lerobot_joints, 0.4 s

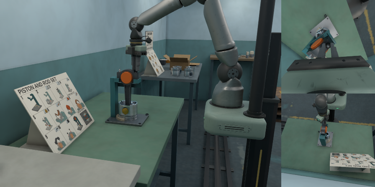R joints -14 15 -16 104 5 61 117, 507 12 1068, 1 1 -100, -87 49 0, 16. Torso joints 523. Camera 128 1315 1269, 25 -94 -24, -96 -26 1
{"j1.pos": -14.4, "j2.pos": 15.0, "j3.pos": -15.5, "j4.pos": 104.3, "j5.pos": 5.1, "j6.pos": 61.0, "j7.pos": 116.6, "grip.pos": 15, "t1.pos": 522.6}

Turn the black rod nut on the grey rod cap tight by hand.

{"j1.pos": -17.5, "j2.pos": 15.0, "j3.pos": -18.8, "j4.pos": 104.4, "j5.pos": 5.6, "j6.pos": 61.1, "j7.pos": 139.2, "grip.pos": 24, "t1.pos": 522.7}
